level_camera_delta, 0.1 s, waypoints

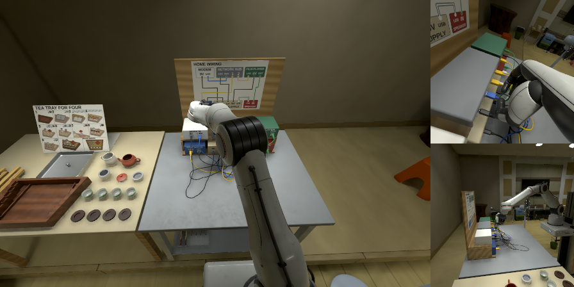R 63 642 753, 2 95 31, 100 -1 -4, 6, tips 24 47 155, 25 86 157, 9 62 106, -14 57 93, -30 55 85. Base. Head -2 42. Camera 794, 0 67 74, 100 0 0

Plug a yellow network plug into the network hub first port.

R500507505500500500501t500500500i500498500m500500500r500501500l500500500 B500500500 E496499
